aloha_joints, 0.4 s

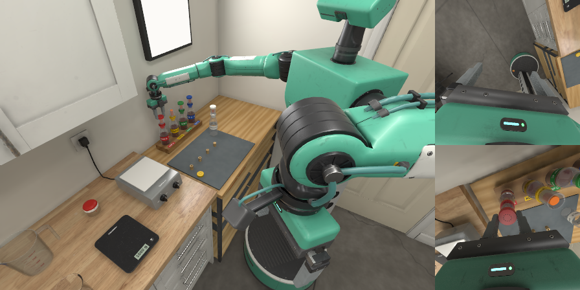R joints 74 52 -80 50 -96 81 -124, 691 -586 250, 0 0 -100, -85 -53 1, 40. L joints -24 127 29 95 123 -87 21, 542 450 588, 0 0 -100, 0 -100 0, 110. Torso joints 888. Base. Camera 689 583 932, -23 -74 -64, -95 30 -1
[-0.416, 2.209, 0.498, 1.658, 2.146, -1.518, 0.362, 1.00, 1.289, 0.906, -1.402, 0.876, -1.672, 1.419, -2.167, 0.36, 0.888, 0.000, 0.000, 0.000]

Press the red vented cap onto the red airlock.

[-0.408, 2.205, 0.496, 1.664, 2.144, -1.521, 0.364, 1.00, 1.303, 0.921, -1.399, 0.903, -1.674, 1.436, -2.156, 0.27, 0.888, 0.000, 0.000, 0.000]
